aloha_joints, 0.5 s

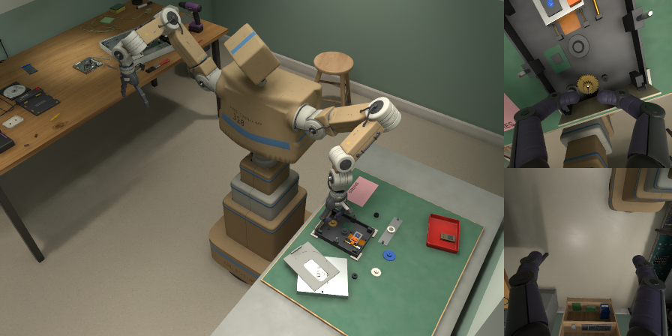R joints -3 146 9 97 -78 55 21, 309 -469 268, 0 0 -100, 0 100 0, 126, tips 0 -74 146, 0 74 147. L joints 6 127 -24 135 -50 13 -70, 212 475 48, 0 0 -100, 93 -36 0, 21, tips 0 19 130, 0 -19 130. Torso joints 391. Base. Camera 1236 888 1386, -56 -44 -70, -60 80 -2
[0.109, 2.219, -0.426, 2.364, -0.872, 0.224, -1.225, 0.17, 0.000, 0.019, 0.130, 0.000, -0.019, 0.130, -0.052, 2.556, 0.154, 1.686, -1.360, 0.963, 0.367, 1.00, 0.000, -0.074, 0.146, 0.000, 0.074, 0.147, 0.391, 0.000, 0.000, 0.000]

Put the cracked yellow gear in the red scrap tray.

[0.057, 2.162, -0.438, 2.352, -0.864, 0.149, -1.237, 0.12, 0.000, 0.017, 0.129, 0.000, -0.016, 0.130, -0.052, 2.556, 0.153, 1.686, -1.360, 0.963, 0.367, 1.00, 0.000, -0.074, 0.146, 0.000, 0.074, 0.147, 0.391, 0.000, 0.000, 0.000]
